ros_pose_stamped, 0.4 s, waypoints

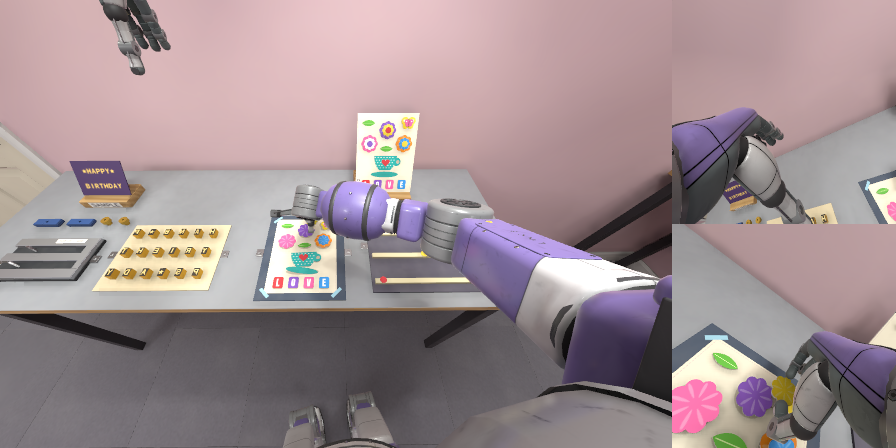R 541 -29 41, 0 0 -100, 98 -19 0, 19, tips 17 22 106, 17 70 108, 6 43 67, -10 41 59. L 553 183 491, 0 0 -100, -100 0 0, 96, tips 15 12 123, 21 -106 124, 4 -106 125, -13 -107 122. Base. Head -11 52. Camera 87 -14 595, 61 -12 -78, -20 -98 0
right_pose: {position: {x: 0.5409, y: -0.0290, z: 0.0410}, orientation: {x: 0.771, y: 0.636, z: -0.002, w: 0.000}}
right_gripper: {position: 0.0192}
right_thumb: {thumb_x: 0.0170, thumb_y: 0.0224, thumb_z: 0.1065}
right_index: {index_x: 0.0168, index_y: 0.0700, index_z: 0.1084}
right_middle: {middle_x: 0.0064, middle_y: 0.0433, middle_z: 0.0671}
right_ring: {ring_x: -0.0099, ring_y: 0.0411, ring_z: 0.0590}
left_pose: {position: {x: 0.5527, y: 0.1825, z: 0.4910}, orientation: {x: 0.707, y: -0.707, z: 0.001, w: 0.001}}
left_gripper: {position: 0.0960}
left_thumb: {thumb_x: 0.0151, thumb_y: 0.0120, thumb_z: 0.1231}
left_index: {index_x: 0.0211, index_y: -0.1057, index_z: 0.1242}
left_middle: {middle_x: 0.0040, middle_y: -0.1062, middle_z: 0.1253}
left_ring: {ring_x: -0.0125, ring_y: -0.1069, ring_z: 0.1215}
base: {forward: 0.0000, left: 0.0000, turn_left: 0.000}
head: {pan: -0.198, tilt: 0.899}

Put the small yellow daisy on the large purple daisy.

right_pose: {position: {x: 0.5405, y: -0.0063, z: 0.0237}, orientation: {x: 0.772, y: 0.636, z: -0.001, w: 0.001}}
right_gripper: {position: 0.0155}
right_thumb: {thumb_x: 0.0160, thumb_y: 0.0234, thumb_z: 0.1065}
right_index: {index_x: 0.0174, index_y: 0.0655, index_z: 0.1070}
right_middle: {middle_x: 0.0065, middle_y: 0.0443, middle_z: 0.0661}
right_ring: {ring_x: -0.0099, ring_y: 0.0421, ring_z: 0.0591}
left_pose: {position: {x: 0.5525, y: 0.1821, z: 0.4917}, orientation: {x: 0.707, y: -0.707, z: 0.002, w: 0.000}}
